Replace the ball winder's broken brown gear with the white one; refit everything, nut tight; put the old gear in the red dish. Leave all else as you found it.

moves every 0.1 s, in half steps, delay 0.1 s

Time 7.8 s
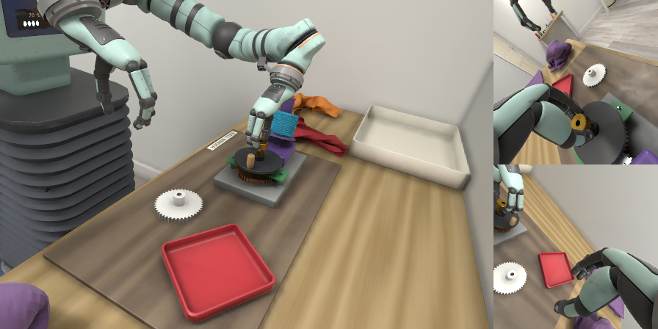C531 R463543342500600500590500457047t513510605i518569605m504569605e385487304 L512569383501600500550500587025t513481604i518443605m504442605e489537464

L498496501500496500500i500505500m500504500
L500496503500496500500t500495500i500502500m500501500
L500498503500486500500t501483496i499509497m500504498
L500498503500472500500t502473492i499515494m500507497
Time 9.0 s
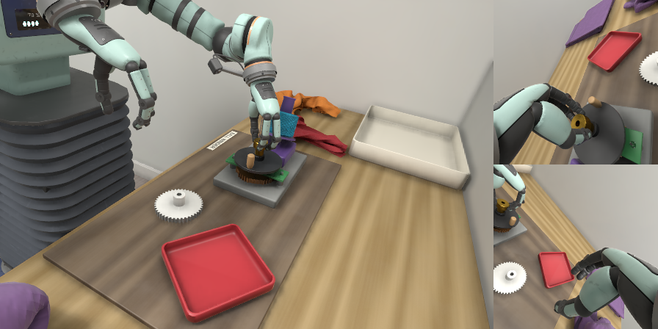C531 R463543342500600500590500457047t513510605i518569605m504569605e385487304 L513569382500600500445500583019t512479604i519448605m503446605e488542473

L498496501500496500500
hold
Lt503478493i498514495m501508497
Lt501492498i499505498m500503499
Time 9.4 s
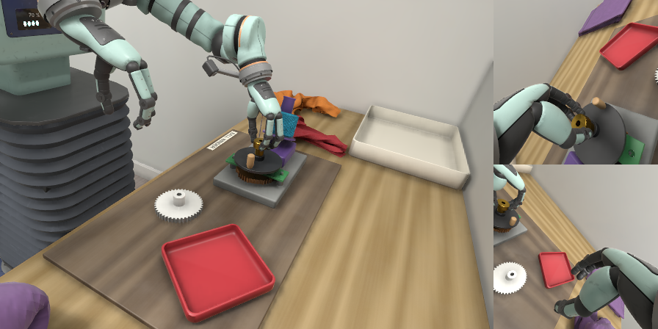C531 R463543342500600500590500457047t513510605i518569605m504569605e386487304 L513569382500600500437500577019t513479604i519448605m502446605e488542473

L497498502500498500500t500501500i500499500m500499500
Lt500501500i500499500m500499500
L497496502t500502500i500499500m500498500
Lt500502500i500498500m500498500
Lt500505500i500493500m500495500
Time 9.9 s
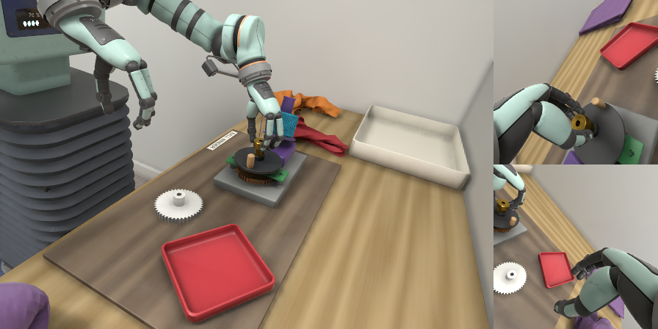C531 R463543342500600500590500457047t513510605i518569605m504569605e385487304 L512569383500600500436500577024t513481604i519445606m502443606e488542473

Lt500505500i499490500m501493500
L500496500t500503500i499493500
L505492496
L508488491500502500500i499500500
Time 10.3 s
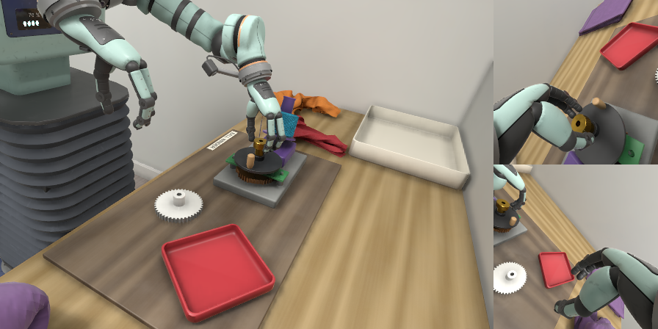C531 R463543342500600500590500457047t513510605i518569605m504569605e385487304 L513568382500600500436500577036t513485604i519436606m503436606e488542472

L505488486
L500492483
L499494478t501496500
L502494479t501493500
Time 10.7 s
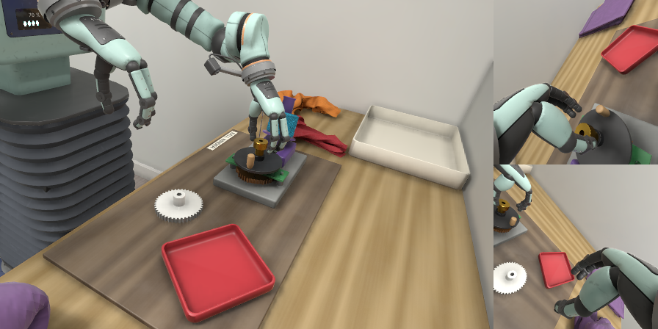C531 R463543342500600500590500457047t513510605i518569605m504569605e385487304 L514567379500600500437500577042t512492605i518437606m503436606e488541469

L508494481t500490500
L519496486t498489500
L525496496t496489499
L526496508
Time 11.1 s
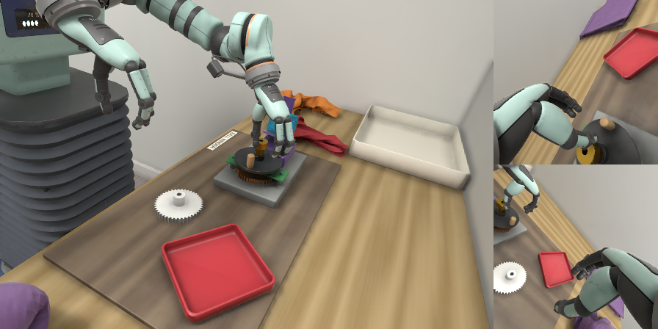C531 R463543342500600500590500457047t513510605i518569605m504569605e385487304 L516567374500600500437500577036t518486605i518437606m503436606e488539465

L523496520t493495499
L512496526t494500499
L500496527t496502500
L492496526t497506500
